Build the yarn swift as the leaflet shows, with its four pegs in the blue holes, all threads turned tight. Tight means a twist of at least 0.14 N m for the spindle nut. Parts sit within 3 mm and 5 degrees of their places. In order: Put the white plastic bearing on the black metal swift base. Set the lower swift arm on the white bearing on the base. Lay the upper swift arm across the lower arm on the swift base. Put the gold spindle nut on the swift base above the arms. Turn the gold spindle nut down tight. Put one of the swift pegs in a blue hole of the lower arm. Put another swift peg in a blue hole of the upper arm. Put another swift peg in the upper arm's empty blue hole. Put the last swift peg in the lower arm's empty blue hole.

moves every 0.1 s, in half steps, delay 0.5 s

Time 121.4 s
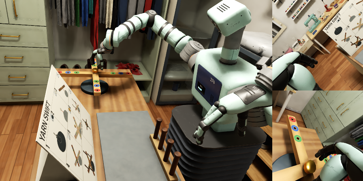C530 R470615510500600500425500566057t512505605i520573605m506576605e533553552 L554562330500600500597500523080t513510603i518411604m503410605e643548334

R556498433500464498500t500502500i500498500m500498500
R556498433500464498500t501512498i500495499m500494498
R554498433498462500500t500501500i500499500m500499500
R556498433498462500500t500509498i500494499m500494499
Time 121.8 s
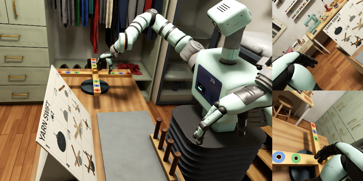C530 R482615495500600501409500542044t513512605i520568605m506569605e533552552 L554562330500600500597500523080t513510603i518411604m503410605e643548334

R557500435500464498500t499496501i500501501m500501501
R554498433500464498500
R554498433498464498500t500495501
R557498435498462498500i500501500m500501500e484496457
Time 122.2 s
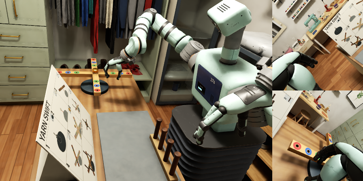C530 R494615480499600501401499515033t513518604i520564605m506564604e531551547 L554562330500600500597500523080t513510603i518411604m503410605e643548334

R557498435498462500500e484494455
R557498435498464500500
R557498435500464500500
R555498435500464498500
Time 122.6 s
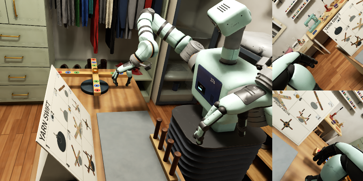C530 R506615464500600501401500487036t512515605i520564606m506565605e527550539 L554562330500600500597500523080t513510603i518411604m503410605e643548334

R555498435498462498500
R555498435498462500500
R557498435498464500500
R557498435498464498500
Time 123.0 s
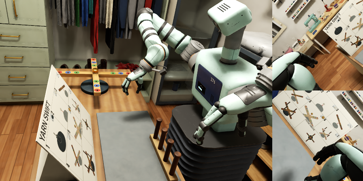C530 R518615449499600501409500459037t513514605i520564606m506565605e523548528 L554562330500600500597500523080t513510603i518411604m503410605e643548334

R553498439498466498500
R547498445498468500500
R536498458498476500500
R524498471500484500500
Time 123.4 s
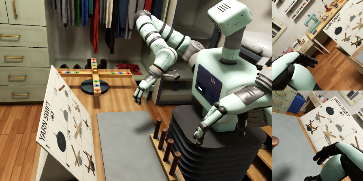C530 R531615434499600501424500435037t513514605i520564606m506565605e520550515 L554562330500600500597500523080t513510603i518411604m503410605e643548334

R517498483500488500500
R511498489498492498500
R510498493498494498500
R508496496
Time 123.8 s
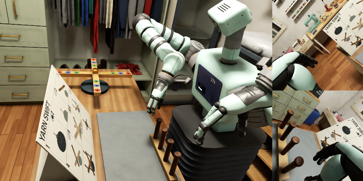C530 R540615421499600501441500419037t513514605i520564606m506565605e519552503 L554562329500600500597500523080t513510603i518411604m503410605e643548334

R506496498500498500500
hold
hold
hold
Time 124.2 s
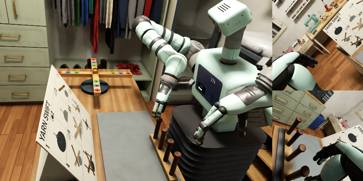C530 R543615417500600500447500415037t513514605i520564606m506565605e519553500 L554562330500600500597500523080t513510603i518411604m503410605e643548334

hold
hold
R500496506
hold
R502496504
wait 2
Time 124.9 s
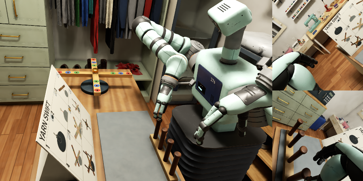C530 R544615417500600501448501414037t513514605i520564606m506565605e519553499 L554562330500600500597500523080t513510603i518411604m503410605e643548334

R502518504
R502540504t500504500i500497500m500497500
R502554504t500506500i500495500m500495500
R502558504i500494500
R502550504498500502500t500502500i500499500m500499500
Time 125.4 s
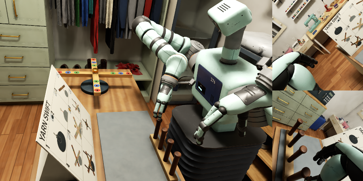C530 R544615417500600501448501414037t513514605i520564606m506565605e519553500 L554562330500600500597500523080t513510603i518411604m503410605e643548334

R502538504t500506499i500497500m500498500
R502520502t500502500i500497500m500498500
Rt500507500i500491500m500492500
Rt500504500i500494500m500489500
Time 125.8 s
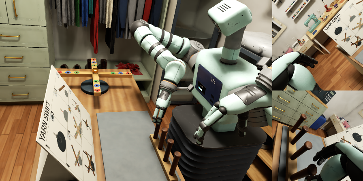C530 R544625418500600501448501414030t513518605i520561606m506562605e516561498 L554562330500600500597500523080t513510603i518411604m503410605e643548334

R500496504t500504500i500494500m500495500
Rt500504500i500495500m500495500
Rt500502499i500498499m500499499
Rt500506498i499497499m500497499
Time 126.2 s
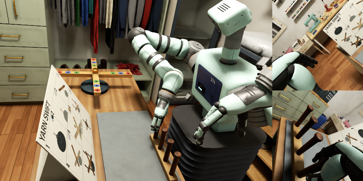C530 R544632418499600500448500414023t513522604i520557606m506559605e515566497 L554562330500600500597500523080t513510603i518411604m503410605e643548334

hold
Rt500507498i499497499m500496499
Ri500496499
R502494502
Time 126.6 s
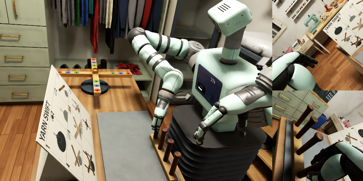C530 R544632418499600500448500414013t513525605i520551606m506552606e515566497 L554562330500600500597500523080t513510603i518411604m503410605e643548334

R502476502
R502456504t500507498
R497444510500502500500
R489440521500504500500m499496498
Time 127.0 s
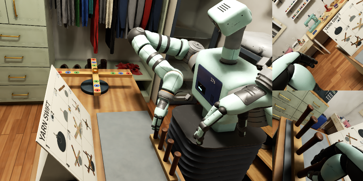C530 R544632418499600500448500414012t513526604i520551605m506552605e515566497 L554562329500600500597500523080t513510603i518411604m503410605e643548334

R474448543500510500500
R459456566500516500500t501508498
R452460579500520500500i499496499m500495498
R448458583500520500500
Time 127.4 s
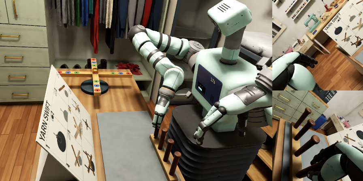C530 R544626418499600500448500415012t513526604i521550605m506551606e517560499 L554562329500600500597500523080t513510603i518411604m503410605e643548334

R446456585500520500500
R448458585502522500500
R448460585502522500500
R444462585502522500500
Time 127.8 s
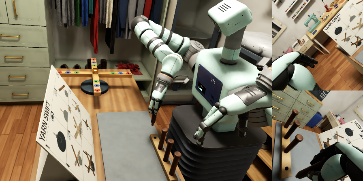C530 R537615429499600500440499420011t513526604i521550605m505551605e519552516 L554562329500600500597500523080t513510603i518411604m503410605e643548334

R441468587502522500500
R441474587500522500500
R438482585500522500500
R436488586502520502500
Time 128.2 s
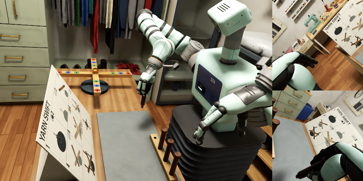C530 R525606447500600500428500430011t513526604i520550606m505551605e527549538 L554562330500600500597500523080t513510603i518411604m503410605e643548334

R434494586502520502500
R434496584502522500500
R434496584502522500500
R434496584500522502500
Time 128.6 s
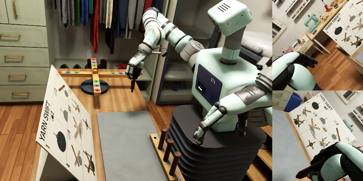C530 R512600466500600499418500443011t513526604i520550606m505551605e537551556 L554562330500600500597500523080t513510603i518411604m503410605e643548334

R434498584500522502500
R436498584502520500500
R436496584502520500500
R434496584500522502500
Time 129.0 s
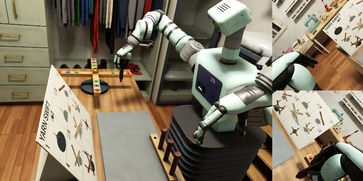C530 R497599485500600500410500457011t513526604i520550606m505551605e546554566 L554562330500600500597500523080t513510603i518411604m503410605e643548334

R434498584500522502500
R436498584502522502500
R440500585502522502500
R449504589500520502500
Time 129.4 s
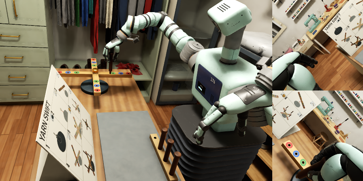C530 R482599504501600500404501472011t513526604i520550606m505551605e550557570 L554562330500600500597500523080t513510603i518411604m503410605e643548334

R459510594500520502500e502502502
R467514596502522502500
R475514587502520502500
R482514573500516502500
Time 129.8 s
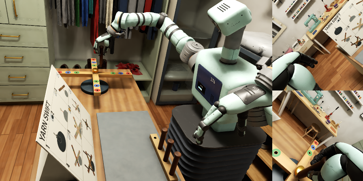C530 R468599522501600500401501488011t513526604i520550606m505551605e550558570 L554562330500600500597500523080t513510603i518411604m503410605e643548334

R489508553500512500500
R494504534502508500500
R497500516
R500498504
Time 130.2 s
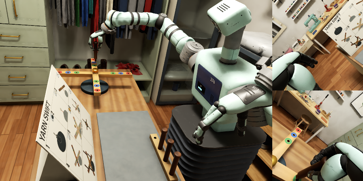C530 R459602543500600500400500504011t513526604i520550606m505551605e551560571 L554562330500600500597500523080t513510603i518411604m503410605e643548334

hold
hold
hold
hold
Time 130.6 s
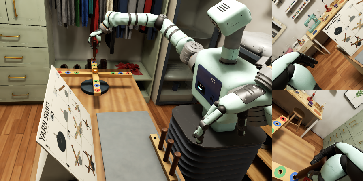C530 R456605554500600500401500512011t513526604i520550606m505551605e551560571 L554562330500600500597500523080t513510603i518411604m503410605e643548334

R504496498
hold
R502496498
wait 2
R502506498
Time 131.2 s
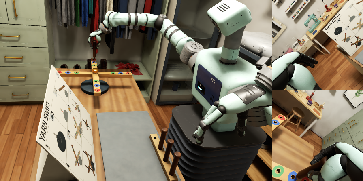C530 R456605554500600500401500512011t513526604i520550606m505551605e551560571 L554562330500600500597500523080t513510603i518411604m503410605e643548334

R502514496500500502500
R502516498
R502512500
R502510500
R502510500
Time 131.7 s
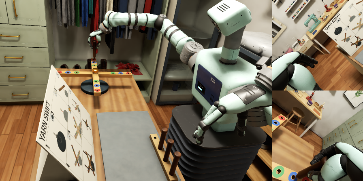C530 R456605554500600501401500512011t513526604i520550606m505551605e551561571 L554562330500600500597500523080t513510603i518411604m503410605e643548334

R502508500
R502506500498500500500
hold
hold
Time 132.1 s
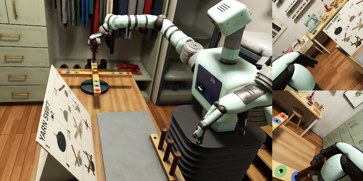C530 R456609553499600501401499512011t513526604i520550606m505551605e551561572 L554562330500600500597500523080t513510603i518411604m503410605e643548334

hold
R502508500
R502518500t501506499m500497499
R502512500t500502500i500499500m500499500
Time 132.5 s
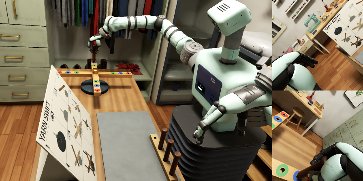C530 R456611553499600500401499512011t513526604i520550606m505551605e551562572 L554562330500600500597500523080t513510603i518411604m503410605e643548334

Rt500499500i500501500m500501500
Rt500499500i500502500m500501500
Rt500498500i500502500m500502500
Rt500498500i500503500m500503500
Rt500495500i500507500m500506500
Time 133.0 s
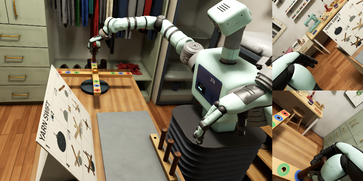C530 R456614553500600500401500512011t513526604i520550606m505551605e550562572 L554562330500600500597500523080t513510603i518411604m503410605e643548334

Rt500490500i500512500m500510500
Rt500492500m500509500
hold
R502492500t500501500i499499500m500500499
